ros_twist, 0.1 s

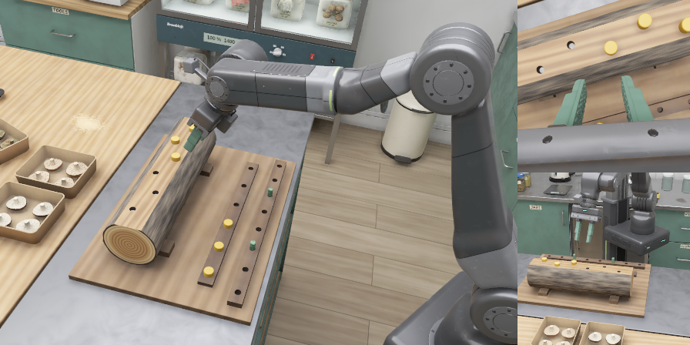R 282 -624 215, 18 -38 -91, -91 -42 0, 38. Camera 773 69 838, -54 -55 -64, -76 65 9

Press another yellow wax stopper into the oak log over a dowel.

twist: {linear: {x: -0.029, y: 0.150, z: -0.157}, angular: {x: 0.00, y: 0.00, z: 0.08}}
gripper: {position: 0.038}
